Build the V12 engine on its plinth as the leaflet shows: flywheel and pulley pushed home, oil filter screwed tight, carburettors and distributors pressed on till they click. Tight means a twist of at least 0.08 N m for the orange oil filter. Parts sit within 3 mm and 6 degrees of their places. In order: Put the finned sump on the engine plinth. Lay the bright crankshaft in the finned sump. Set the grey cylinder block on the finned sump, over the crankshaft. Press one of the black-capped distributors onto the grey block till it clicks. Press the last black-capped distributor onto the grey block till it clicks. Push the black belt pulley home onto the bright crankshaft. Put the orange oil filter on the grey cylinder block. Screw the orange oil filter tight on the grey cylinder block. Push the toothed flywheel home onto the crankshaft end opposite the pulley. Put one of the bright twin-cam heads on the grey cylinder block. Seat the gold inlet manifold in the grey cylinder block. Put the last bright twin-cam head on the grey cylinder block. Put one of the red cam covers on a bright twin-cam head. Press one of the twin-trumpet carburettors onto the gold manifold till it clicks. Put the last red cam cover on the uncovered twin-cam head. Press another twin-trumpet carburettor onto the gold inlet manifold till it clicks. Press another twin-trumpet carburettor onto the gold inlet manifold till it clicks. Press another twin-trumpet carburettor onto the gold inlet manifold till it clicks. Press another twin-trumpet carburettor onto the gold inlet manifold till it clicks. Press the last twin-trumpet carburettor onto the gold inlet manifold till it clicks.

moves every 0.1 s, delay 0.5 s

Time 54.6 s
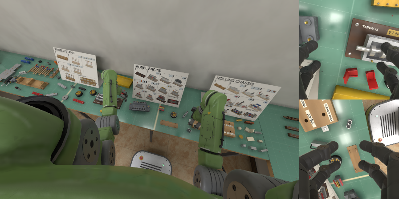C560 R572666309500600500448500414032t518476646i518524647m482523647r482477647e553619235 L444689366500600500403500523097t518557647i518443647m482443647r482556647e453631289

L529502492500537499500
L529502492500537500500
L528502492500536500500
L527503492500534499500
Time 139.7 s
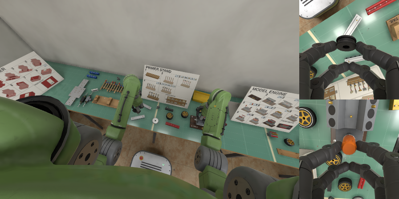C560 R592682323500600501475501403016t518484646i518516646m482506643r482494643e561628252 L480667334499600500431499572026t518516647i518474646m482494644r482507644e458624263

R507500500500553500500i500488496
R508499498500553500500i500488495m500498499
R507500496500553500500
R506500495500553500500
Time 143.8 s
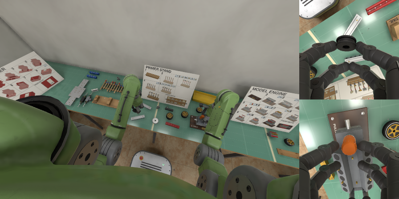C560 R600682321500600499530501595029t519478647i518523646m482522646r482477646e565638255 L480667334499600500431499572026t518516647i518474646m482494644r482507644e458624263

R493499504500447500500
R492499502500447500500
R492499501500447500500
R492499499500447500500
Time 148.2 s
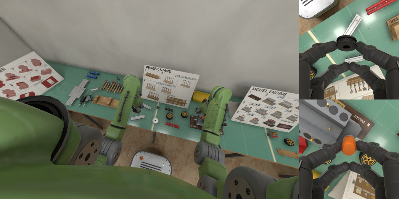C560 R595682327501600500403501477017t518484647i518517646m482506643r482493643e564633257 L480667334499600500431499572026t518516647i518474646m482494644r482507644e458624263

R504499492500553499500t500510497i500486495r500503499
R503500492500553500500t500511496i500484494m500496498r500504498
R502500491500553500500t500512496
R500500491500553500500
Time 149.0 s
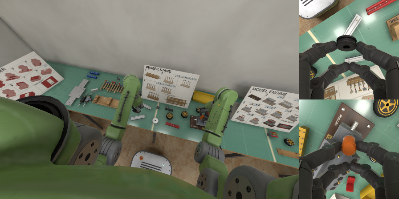C560 R601682323499600499489501599016t518484647i518516646m482506643r482493643e566638257 L480667334499600500431499572026t518516647i518474646m482494644r482507644e458624263

R497500496500528500500t501509497i499488496r500501500
R499500498500510500500i499488496m500499500
hold
Rt500510496i499487495
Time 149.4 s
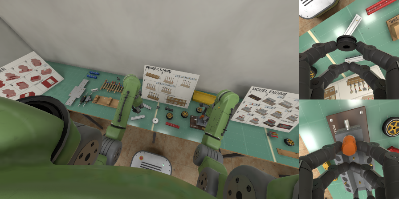C560 R600682320499600500554501584016t518484647i518517647m482506643r482494643e565640255 L480667334499600500431499572026t518516647i518474646m482494644r482507644e458624263

Rt500507497i499491497
Rt500502499i500497499m500500499r500500499
Rt500499500i500501500m500501500r500499500
Rt500499500i500501500m500502500r500498500
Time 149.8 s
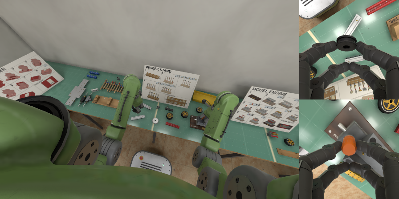C560 R599682319499600500586501551017t519484647i518517647m482507643r482493643e564642253 L480667334499600500431499572026t518516647i518474646m482494644r482507644e458624263

Rt500498500i500502500m500502500r500498500
Rt500498500i500503500m500503500r500497500
Rt500494500i500506500m500508501r500492501
Rt500496500i500504500m500510503r500490503
Ri500502500m500510503r500490503
Rm500507502r500493502
R500499500500495500500m500504501r500495501
R502499502500476500500m500503501
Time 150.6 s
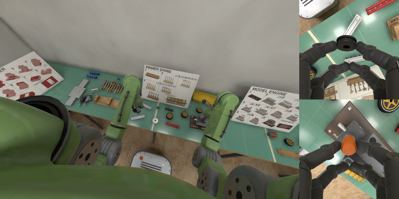C560 R599683319499600500586501551023t519481647i518520647m482510643r482490643e564642253 L480667334499600500431499572026t518516647i518474646m482494644r482507644e458624263

R504499504500457500500
R505499505500448500500
R504499506500447500500
R501499507500447500500
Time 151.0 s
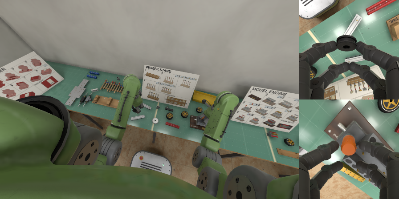C560 R599683319499600500586501551030t519477647i518523647m482520646r482481646e564642253 L480667334499600500431499572026t518516647i518474646m482494644r482507644e458624263

R499499508500447500500
R498499507500447500500
R497499507501448500500
R495500506501447500500
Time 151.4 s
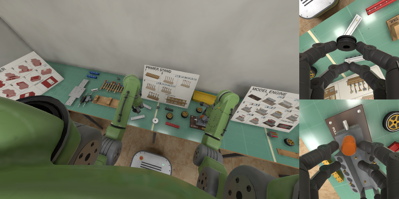C560 R600683320499600499547501588030t519477647i518523647m482522647r482478646e565640255 L480667334499600500431499572026t518516647i518474646m482494644r482507644e458624263

R494499505500447500500
R493499504500447500500
R493499502500447500500
R492500501500447500500
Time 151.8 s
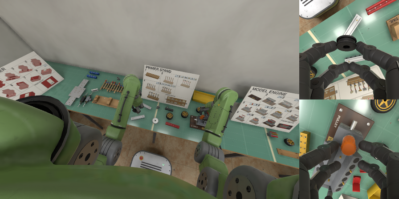C560 R600683324500600499461501592030t519477647i518523647m482522647r482478646e566637258 L480667334499600500431499572026t518516647i518474646m482494644r482507644e458624263

R491499500501448500500
R491499497500447500500
R493499496500447500500
R493499495500447500500
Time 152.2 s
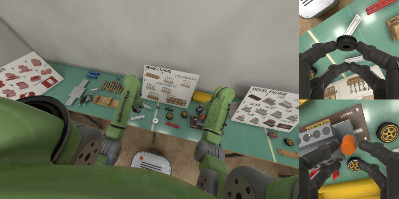C560 R598683327501600499407501537030t519477647i518523647m482522647r482478646e565635259 L480667334499600500431499572026t518516647i518474646m482494644r482507644e458624263

R493500493500447500500
R495500492500447500500
R497499492500448500500
R498499492500448501500
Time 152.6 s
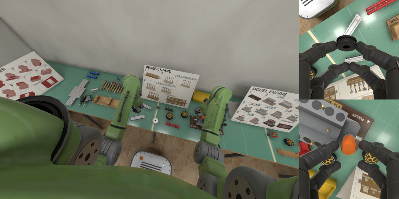C560 R595683327501600500405501469030t519477647i518523647m482522647r482478646e563634257 L480667334499600500431499572026t518516647i518474646m482494644r482507644e458624263

R500499491500447500500
R501500491500447500500
R503499492500447500500
R504499492500447500500
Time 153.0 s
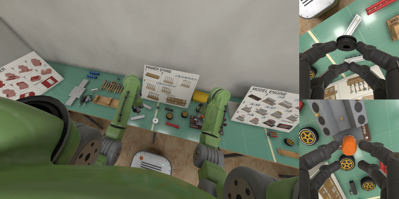C560 R592683324501600500455501411030t519477647i518523647m482522647r482478646e562633254 L480667334499600500431499572026t518516647i518474646m482494644r482507644e458624263

R505499494500452500500t500504500i500496500m500496500r500503501
R503500497500471500500t500506500i500495500m500495500r500504501
Ri500495500m500495500r500505500
R500499499500499500500t500506500i500495500m500495500r500506500
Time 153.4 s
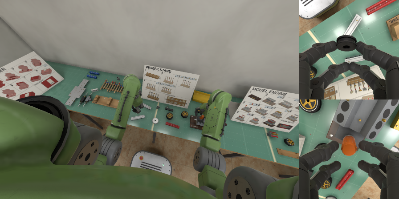C560 R592683321500600501532501405030t519477647i518523647m482522647r482478646e561631251 L480667334499600500431499572026t518516647i518474646m482494644r482507644e458624263

Rt500503499i500496499m500496499r500505499
Rt500510495i500485494m500486494r500515494
R499500499500505500500t500517492i500476489m500478489r500522489
R497499501500524500500t500515493i500478490m500482491r500518491
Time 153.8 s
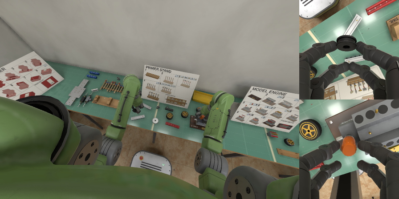C560 R594683319500600500583501444022t519481647i518519647m482519647r482480647e561628250 L480667334499600500431499572026t518516647i518474646m482494644r482507644e458624263

R495499504500543500500t500515494m500489495r500511495
R495499506500552500500i500479491m500491496r500509496
R496499507501553499500
R497499507500553499500t500514495i500480492m500491497
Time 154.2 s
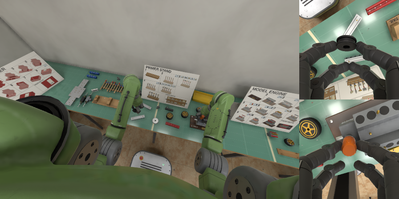C560 R594683319500600500583501444018t519484647i518517647m482513645r482487646e561628249 L480667334499600500431499572026t518516647i518474646m482494644r482507644e458624263

R499499507500553500500i500481492m500492497r500508497
R501499507501553500500t500513495
R502499507500553500500t500512495i500482493m500493497r500507497
R504499506500553500500t500511496i500484494m500495498r500505498
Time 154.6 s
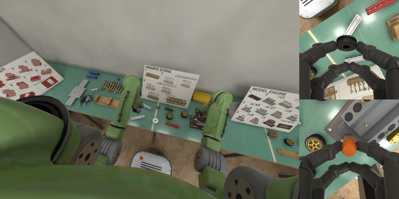C560 R592683321500600500543500410016t519484646i518516646m482506642r482494642e561630251 L480667334499600500431499572026t518516647i518474646m482494644r482507644e458624263

R505499505500553500500t500510496i500485494m500496498r500504498
R506499504500553499500i500486495m500497499r500503499
R507499503500553500500t500509497i500487495m500498499r500502499
R508499501500553500500t500508497
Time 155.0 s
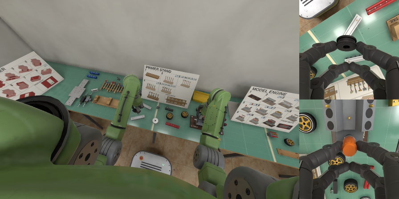C560 R592683325501600501457501410016t519485646i518517646m482506643r482494643e562633255 L480667334499600500431499572026t518516647i518474646m482494644r482507644e458624263

R508499500500553500500m500498499r500502499
R508499498500553499500i500488496
R507499497500553499500m500499499r500501499
R507500495500553500500
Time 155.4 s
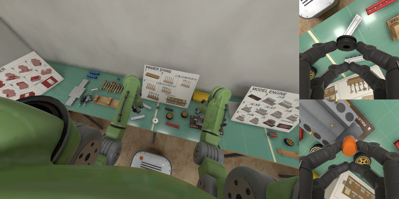C560 R595683327501600500405501468016t519485646i518517646m482506643r482494643e564635258 L480667334499600500431499572026t518516647i518474646m482494644r482507644e458624263

R506500493500553500500
R505500492500553500500
R503500492500553499500i500486495m500497499r500503499
R502499492500553499500
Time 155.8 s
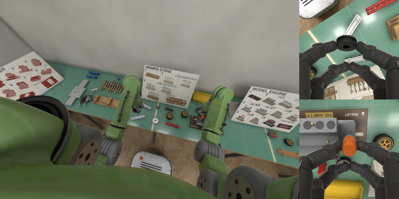C560 R598683327501600499411501545017t519484647i518517646m482507643r482493643e565636259 L480667334499600500431499572026t518516647i518474646m482494644r482507644e458624263

R500500491500553500500
R499500491500553500500t499510496m500497499r500503499
R498500492500552500500
R496500492500553500500
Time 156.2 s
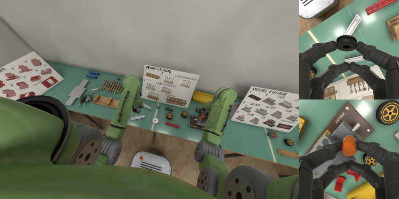C560 R601683324500600499469501595017t519484647i518517647m482507643r482493643e566638258 L480667334499600500431499572026t518516647i518474646m482494644r482507644e458624263

R495500493500548500500
R497500496500529500500
hold
hold
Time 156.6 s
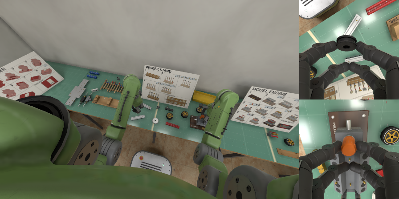C560 R600683321499600499537501593017t519484647i518516646m482507643r482493643e565640256 L480667334499600500431499572026t518516647i518474646m482494644r482507644e459624263

Rt501509497i500488496
Rt500504498i500494498m500499499r500501499
Rt499500500i500500501m500501500r500499500
Rt500499500i500501500
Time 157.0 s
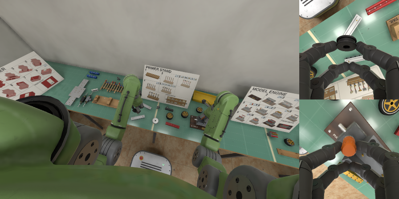C560 R599683319499600500585501552017t518484647i518516646m482506643r482493643e564642254 L480667334499600500431499572026t518516647i518474646m482494644r482507644e459624263

Rt500499500i500502500m500502500r500498500
Rt500498499i500503499m500502500r500498500
Rt500497499i500504499m500504500r500496500
Rt500495500i500504500m500510502r500490502
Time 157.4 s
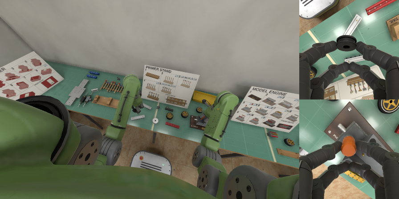C560 R599683319499600500586501551017t518483647i518516646m482507643r482493643e564642254 L480667334499600500431499572026t518516647i518474646m482494644r482507644e459624263

Rt500497500m500511503r500489503
Rm500510503r500490503
Rm500506502
R501499500500487500500r500497501
R503499503500465500500
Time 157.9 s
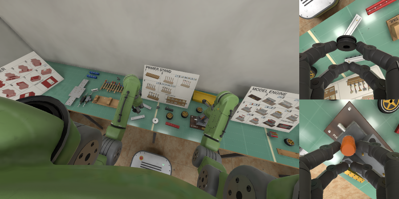C560 R599683319499600500586501552025t518479646i518520646m482510643r482490643e564642254 L480667334499600500431499572026t518516647i518474646m482494644r482507644e458624263

R505499505500451500500m500501500r500499500
R504499506500448500500r500499500
R502499507500447500500m500501500
R501499507501447500500
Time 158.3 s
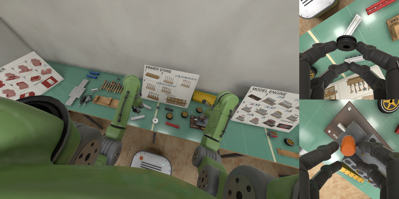C560 R599683319499600500584501554029t518477646i518522646m482521646r482479646e564642254 L480667334499600500431499572026t518516647i518474646m482494644r482507644e458624263

R499499507501447500500
R497499507500447500500
R496499506500447500500
R495499506500447500500
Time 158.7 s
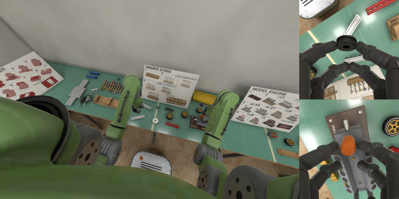C560 R601683321499600499530501596029t518477646i518522646m482522646r482478646e566640257 L480667334499600500431499572026t518516647i518474646m482494644r482507644e458624263

R493499505500447500500
R492499503501447500500
R492500501501447500500
R492499500500448500500
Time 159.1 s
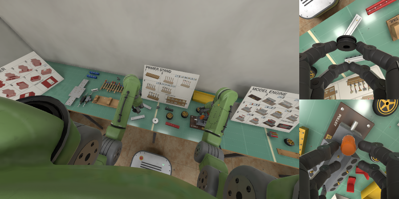C560 R600683325500600499452501588029t518477646i518522646m482522646r482478646e566638259 L480667334499600500431499572026t518516647i518474646m482494644r482507644e458624263

R491499498500448500500
R492499497500447500500 Lt500490496i500514497
R493500495500447500500
R493499494500447500500
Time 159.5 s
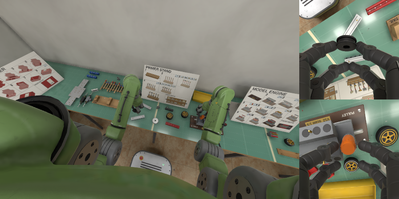C560 R598683327500600499407501537029t518477646i518522646m482522646r482478646e565636259 L480667334499600500431499572026t518516647i518474646m482494644r482507644e458624263

R494499493500447500500
R496499492500447500500
R497500491500447500500
R499500491500448500500
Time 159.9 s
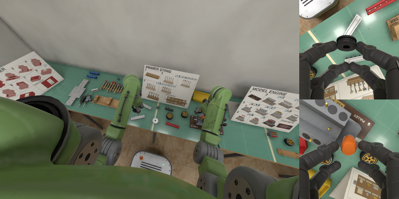C560 R594683327501600500413501451029t518477646i518522646m482522646r482478646e563635257 L480667334499600500431499572026t518516647i518474647m482494644r482507644e458624263

R500499491500448501500
R502499491500447501500
R504500492500447500500
R505500493500447500500
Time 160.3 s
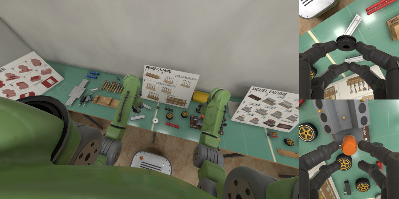C560 R592683324501600500474501404029t518477646i518522646m482522646r482478646e561633253 L480667334499600500431499572026t518516647i518474647m482494644r482507644e458624263

R504499495500461500500t500504500i500495500m500496500r500504500
R502499497500482500500
R500499499t500504500m500496500r500504500
Rt500504500i500495500m500496500r500505500
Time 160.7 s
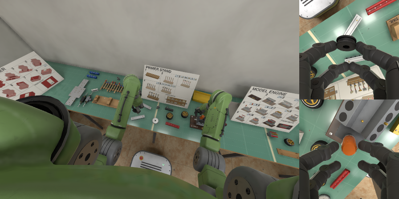C560 R593683320500600501550501413029t518477646i518522646m482522646r482478646e561631250 L480667334499600500431499572026t518516647i518474647m482494644r482507644e458624263

Rt500504500m500496500
Rt500502500i500499500m500499500r500501500
Rt500508496i500486494m500488495r500512495
Rt500516492i500475487m500478489r500522489
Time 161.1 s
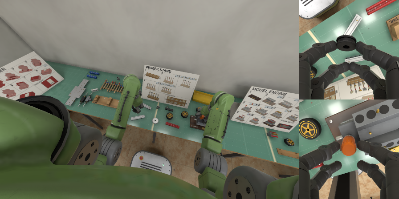C560 R594683319499600500583501444022t518481646i518518647m482519646r482481646e561630250 L480667334499600500431499572026t518516647i518474647m482494644r482507644e458624263

R498500501500514500500t500519491i500471485m500475487r500525487e499494500 Le500501501
R496499503500535500500t500517492i500473487m500485492r500515492
R494499505500549500500t501518492i500473487m500486493r500515493
R495499506501553499500r500514493
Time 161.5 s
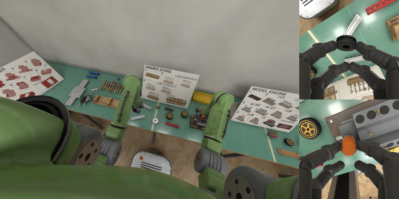C560 R594683319499600500583501444019t518483647i518518647m482516646r482484646e561630250 L480667334499600500431499572026t518516647i518474647m482494644r482507644e458624263

R497499507501553499500m500486494
R499499508500553500500
R500499508500553500500t500517493i500474488m500487494r500513494
R502499507500553500500
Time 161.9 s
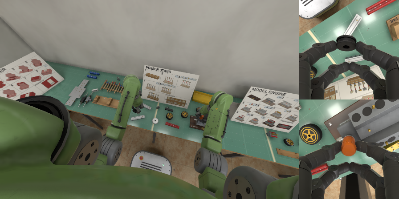C560 R593684320499600500559501420016t518484646i518516646m482505641r482495642e561630251 L480668334499600500431499572026t518516647i518474647m482494644r482507644e458625263

R504499507500554500500t500516494i500475489m500488494r500512494
R505499506500554500500t500515494i500476489m500489494
R506499504500553499500t500514494i500476490m500490495r500511495
R507499503500553499500i500478490r500510495
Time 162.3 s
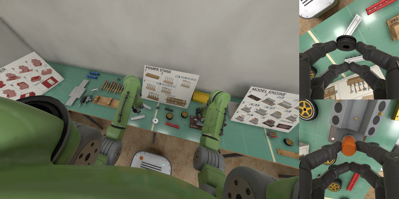C560 R592684323500600501494501400016t519484646i518516646m482506642r482495642e561632253 L480668334499600500431499572026t518516647i518474647m482494644r482507644e458625263

R508499502500553500500t500513495i500479491m500492496r500509496 Lt500491496i500515495
R508499500500553500500t500512495r500508496
R508500499500553500500i501480492m500493497
R508500497500553499500r500507497
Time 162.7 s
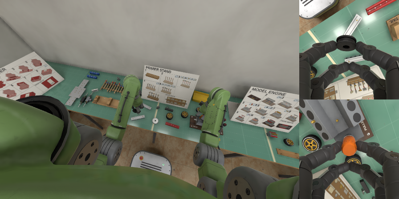C560 R594684326500600500418500442016t519484646i518516646m482506642r482495642e563634257 L480668334499600500431499572026t518516647i518474647m482494644r482507644e458625263

R507499495500553499500t500511495i501481492m500494497
R506500494500553500500i501481492
R505500493500553500500i501481492r500506497
R504499492500553500500
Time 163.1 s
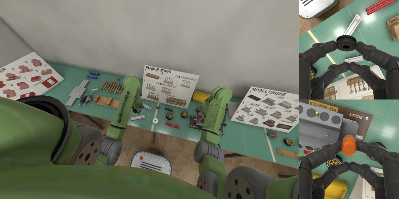C560 R597684327500600499402500518016t519484646i518516646m482506642r482494643e565636259 L480668334499600500431499572026t518516646i518475647m482494644r482507644e458625263

R502499491500553499500t500513495i501480492m500492497r500508496
R501500491500553500500
R500500493500540500500
R499499497500518500500
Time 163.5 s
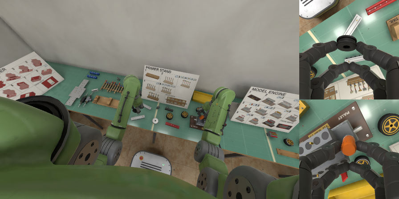C560 R600684326500600499436501577016t519484646i518516646m482506643r482494643e566637259 L480668334499600500431499572026t518517646i518475647m482494644r482507644e458625263

hold
R500500499500500500500
Ri501481492
Rt500513495i501482492m500493496r500507496
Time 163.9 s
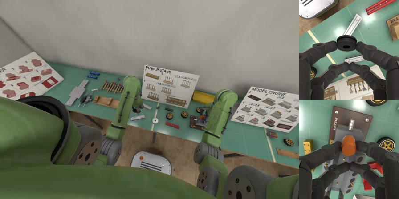C560 R601684322499600499510501599016t519484646i518516646m482506643r482494643e566640256 L480668334499600500431499572026t518517646i518475647m482494644r482507644e458625263

R500499499500503500500t500520491i501472486m500484491r500516491
R499499498500509500500t500523489i501468483m500480488r500520488
R499499497500512500500t500524489i501467482m500479488r500521488
R499499497500513500500i501467482r500521488
R499500497500513500500i501467482
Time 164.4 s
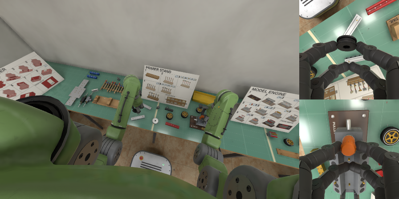C560 R601684322499600499526501597016t518484646i518516646m482506643r482494643e565640256 L480668334499600500431499572026t518517646i518475647m482494644r482507644e458625263

R499499497500513500500i501467482
R499499497500513500500i501467482
R499499498500513499500i501466482
R499499498500513499500
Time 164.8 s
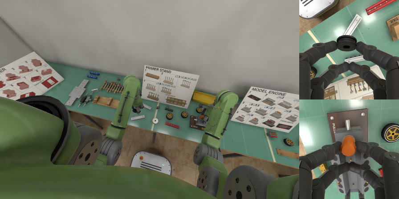C560 R600684321499600499538501592015t518484646i518515646m482505642r482495642e565640255 L480668334499600500431499572026t518517646i518475647m482494644r482507644e458625263

R499499497500513500500
R499500497500513500500
R499500498500514500500
R499499498500514500500
